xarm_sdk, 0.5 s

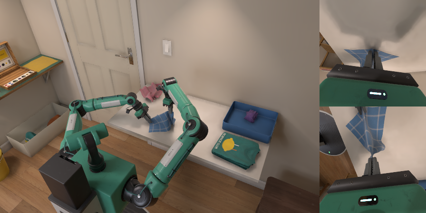R 632 -103 931, -1 0 -100, 100 1 -1, 2. L 617 52 798, 11 -57 -81, 99 16 1, 7. Base. Camera -439 -682 1952, 66 41 -63, 49 -87 -5
right.set_servo_cartesian([632.3, -103.4, 930.7, -179.6, 0.2, 90.4])
right.set_gripper_position(18)
left.set_servo_cartesian([617.2, 51.6, 798.2, 179.0, 35.7, 98.7])
left.set_gripper_position(53)
base.move(0.0, 0.0, 0.0)

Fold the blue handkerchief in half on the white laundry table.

right.set_servo_cartesian([632.3, -103.4, 930.7, -179.7, 0.2, 90.4])
right.set_gripper_position(39)
left.set_servo_cartesian([618.9, 55.6, 802.6, 179.2, 34.5, 98.3])
left.set_gripper_position(14)
base.move(-0.1, 0.0, 0.0)
